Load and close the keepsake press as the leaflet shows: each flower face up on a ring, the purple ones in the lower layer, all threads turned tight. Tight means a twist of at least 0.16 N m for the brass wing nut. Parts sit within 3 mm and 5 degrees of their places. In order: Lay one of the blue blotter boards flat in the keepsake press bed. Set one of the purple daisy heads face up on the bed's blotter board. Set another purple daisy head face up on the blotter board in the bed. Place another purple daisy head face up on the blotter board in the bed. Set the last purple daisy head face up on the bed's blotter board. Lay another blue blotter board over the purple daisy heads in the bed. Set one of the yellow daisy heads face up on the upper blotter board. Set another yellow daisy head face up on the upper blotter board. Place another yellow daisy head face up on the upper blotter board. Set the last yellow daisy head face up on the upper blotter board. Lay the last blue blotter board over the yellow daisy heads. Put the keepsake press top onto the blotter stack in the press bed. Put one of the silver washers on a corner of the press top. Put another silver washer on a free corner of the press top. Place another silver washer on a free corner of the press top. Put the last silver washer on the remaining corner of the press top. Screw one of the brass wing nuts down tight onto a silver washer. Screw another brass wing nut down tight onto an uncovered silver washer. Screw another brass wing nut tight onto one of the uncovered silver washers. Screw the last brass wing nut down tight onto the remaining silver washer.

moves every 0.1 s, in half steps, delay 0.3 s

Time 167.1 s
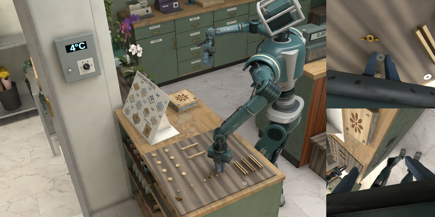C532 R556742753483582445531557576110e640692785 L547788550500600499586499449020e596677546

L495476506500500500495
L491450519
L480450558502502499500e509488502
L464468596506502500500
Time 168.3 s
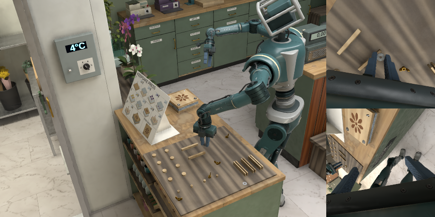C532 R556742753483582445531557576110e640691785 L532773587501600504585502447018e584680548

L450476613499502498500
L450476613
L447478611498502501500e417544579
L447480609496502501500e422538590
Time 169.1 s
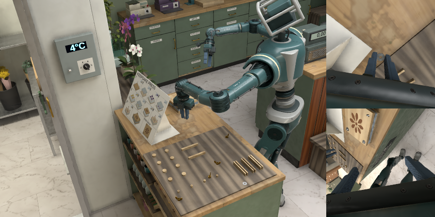C532 R556742753483582445531557576110e640691785 L509763637502600503584500446018e547701573

L438498610497498503500
L437504606
L441512597499498504500
L444518585500498506500e500492621
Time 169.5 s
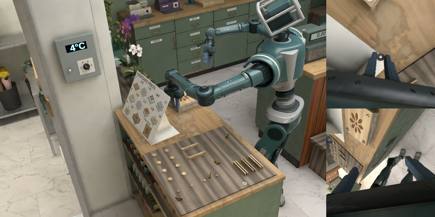C532 R556742753483582445531557576110e640691785 L496761662503600501584498446018e534706599

L456516563502498506500
L479506527
hold
hold
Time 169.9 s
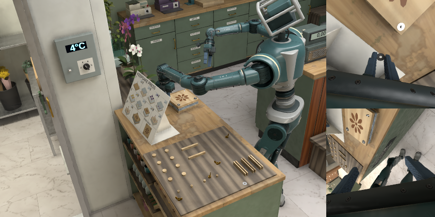C532 R556742753483582445531557576110e640692785 L483763684501600499586498448018e532706628

hold
hold
hold
L500502500
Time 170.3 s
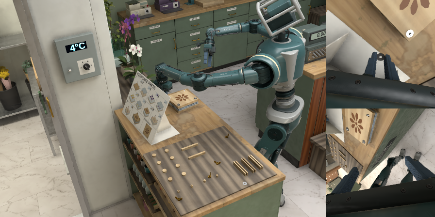C532 R556742753483582445531557576110e640692785 L480764687500600500586500449018e532706633

hold
hold
hold
B501498500
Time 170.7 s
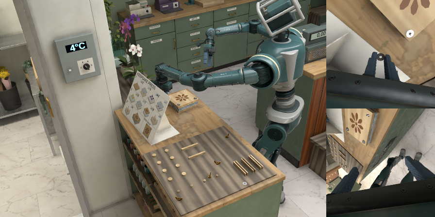C532 R556742753483582445531557576110e640692785 L480764687500600500586500449018e532706633

B503493500
B506486500
B509479500
B512473500
B513469501
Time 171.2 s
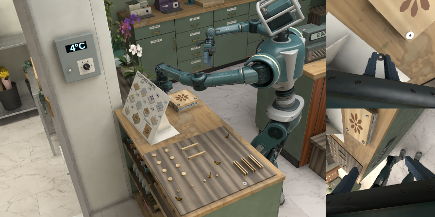C532 R556742755483582445531557576110e641692787 L481764689500600500586500449018e532706635

B513468501
B513469500
B513472500
B511476500
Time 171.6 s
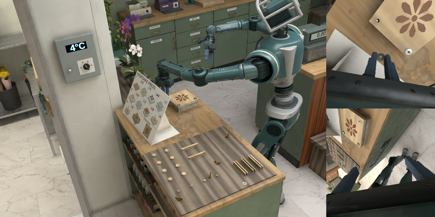C532 R558742768483582445531557576110e643692799 L483765702500600500586500449018e535706647

B508481500
B505488500
hold
hold
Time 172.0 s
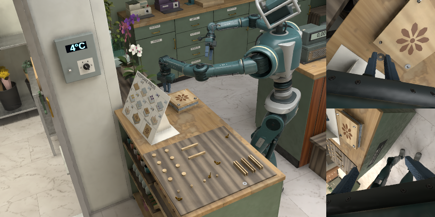C532 R561743781483582445531557576110e646692812 L486765715500600500586500449018e538706660

hold
hold
hold
hold
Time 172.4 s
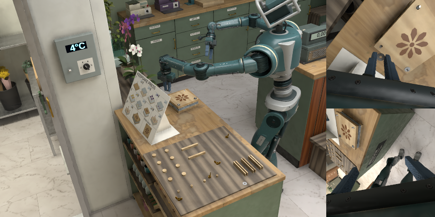C532 R561742783483582445531557576110e646692816 L486764717500600500586500449018e538706663

hold
L498520501
L496538501
L496528501
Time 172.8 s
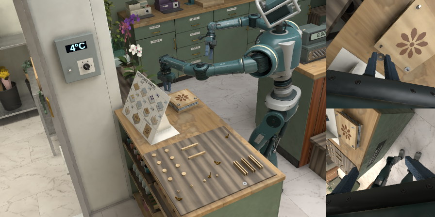C532 R561742783483582445531557576110e646692815 L486764717500600500586500449018e538706663

hold
hold
hold
hold
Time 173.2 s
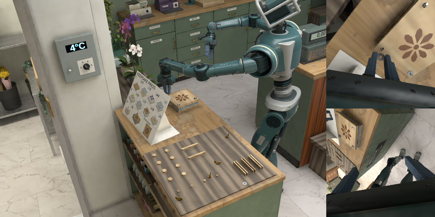C532 R561742783483582445531557576110e646692815 L486770717500600500586500449018e539708665

L499500498
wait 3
L504508507
L508518512
L507518510
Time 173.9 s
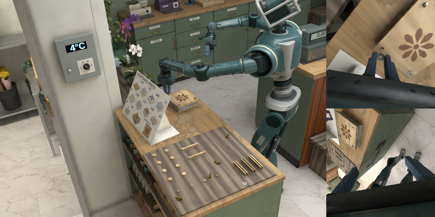C532 R561742783483582445531557576110e646692815 L486770717500600500586500449018e539708665

L501514504
hold
hold
L500500500
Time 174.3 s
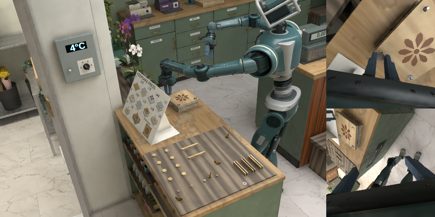C532 R561742783483582445531557576110e646692815 L487773719500600500586500449018e539710666

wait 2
L500504500
L502508499
L502510499
L500510500
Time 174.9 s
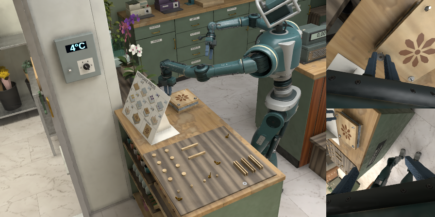C532 R561742783483582445531557576110e646692815 L487773719500600500586500449018e540710667

L500510500
L500510500
L500506500
hold
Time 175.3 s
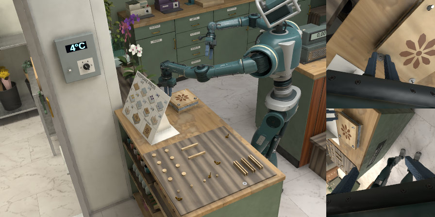C532 R561742783483582445531557576110e646692815 L487776719500600500586500449018e540711667

hold
L500500500500502500510
L500500500500502500508
L500500500500500500500
hold
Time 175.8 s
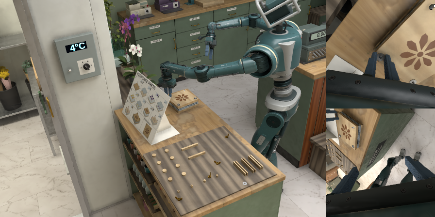C532 R561742783483582445531557576110e646692815 L487777719500600500586500449018e540712667

hold
hold
L502470485500500500506
L505444461499500498500
L510452422497502497500
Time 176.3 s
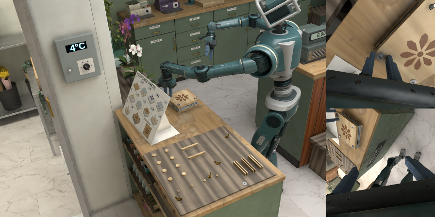C532 R561742783483582445531557576110e646692815 L487777719500600500586500448026e540712667

L517474389e492486379
L522486370498502494500
L527488371498502494500
L531490372499502496500
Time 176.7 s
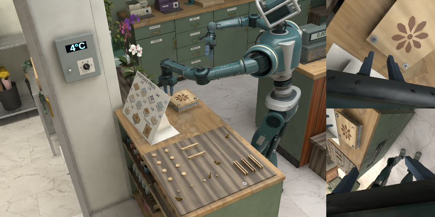C532 R561742783483582445531557576110e646692815 L489768707500600499585499447032e538709655

L533494371499502496500
L536494375
L539496376499500496500
L543498375
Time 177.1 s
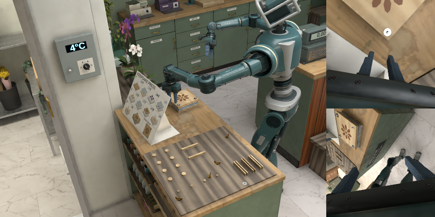C532 R561742783483582445531557576110e646692815 L495765678502600498584497446032e541707626

L544498374501500496500
L546500378
L548502380
L550502379
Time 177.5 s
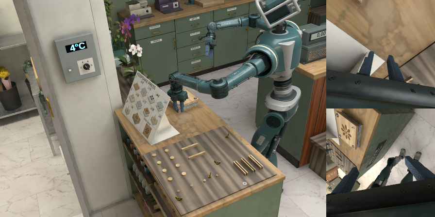C532 R561742783483582445531557576110e646692815 L504764651504600497584495446032e553702603

L551502381502500499500e582458445
L551506383e583460455
L554508384502498499500
L557508383
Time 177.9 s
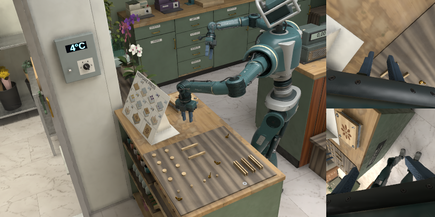C532 R561742783483582445531557576110e646692815 L515764624505600498584495445032e570692587

L558508385
L558510385501498502500
L560512384e569480488
L563514388e562492490
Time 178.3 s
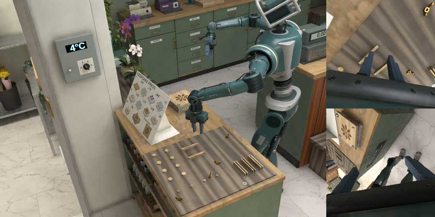C532 R561742783483582445531557576110e646692815 L528765598505600499584495446032e589683578

L564514390500500500500e556500492
L564516390501500502500
L566518391499498502500
L567518393499498502500
